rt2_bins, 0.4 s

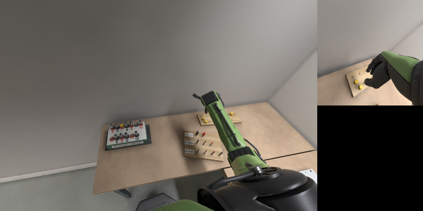R 511 -478 133, 1 -3 -100, 42 -91 3, 20, tips 15 30 124, 23 64 126, 7 64 125, -10 41 66. Base. Head -17 49. Camera 125 -24 755, 63 -19 -75, -30 -96 0

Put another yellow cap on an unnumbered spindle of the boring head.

0 135 127 72 128 128 161 203 128 128 128 128 128 128 128 128 128 128 128 128 128 128 128 128 128
